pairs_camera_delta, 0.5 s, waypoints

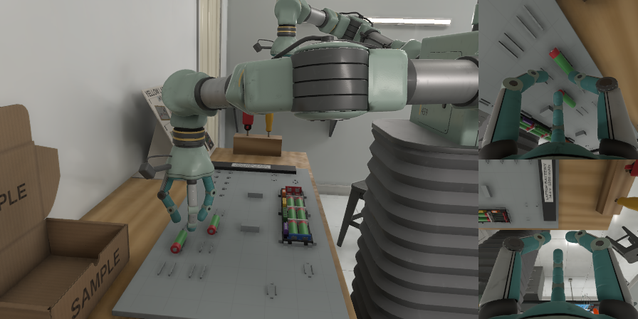R 143 -242 1184, -3 96 27, 58 -21 79, 28, tips 0 -22 147, 20 11 147, -19 11 147. L -97 115 714, -3 96 27, -96 -10 25, 37, tips 0 27 147, 23 -13 147, -23 -13 146. Base. Camera 376, 3 -96 -27

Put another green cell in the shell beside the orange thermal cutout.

R: position x=+0 y=+0 z=+0 rotation rx=-0.2 ry=+0.4 rz=+0.0 grip=-1 thumb thumb_x=+0 thumb_y=+0 thumb_z=+0 index index_x=-1 index_y=+0 index_z=-1 middle middle_x=+0 middle_y=+0 middle_z=+0 | L: position x=-14 y=+7 z=-5 rotation rx=+0.3 ry=-9.4 rz=-2.8 grip=-1 thumb thumb_x=+0 thumb_y=+0 thumb_z=+0 index index_x=+0 index_y=+0 index_z=+0 middle middle_x=+0 middle_y=+0 middle_z=+0 | base forward=+0 left=+0 turn_left=+0.0
